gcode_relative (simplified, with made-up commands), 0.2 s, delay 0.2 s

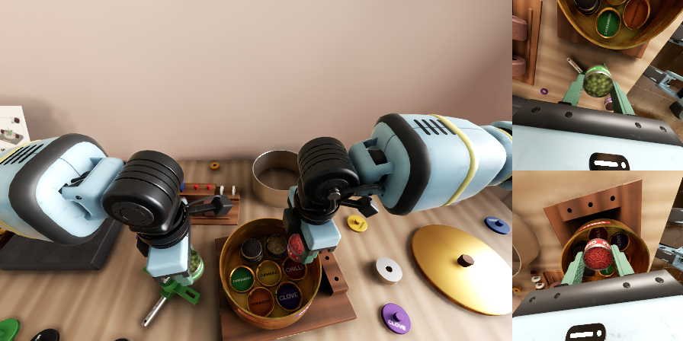R 380 -93 140, 0 1 -100, -98 -19 0, 48. L 336 128 152, 0 0 -100, -98 -20 0, 48. Base. Head 0 44. Camera 167 0 554, 72 0 -69, 0 -100 0

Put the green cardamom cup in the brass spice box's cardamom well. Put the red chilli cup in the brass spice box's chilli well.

T1 G91 G1 X-1.0 Y-0.5 Z-12.4 A0.0 B0.0 C0.0 S37.8
T2 G91 G1 X0.0 Y0.0 Z0.0 A0.0 B0.0 C0.0 S38.7
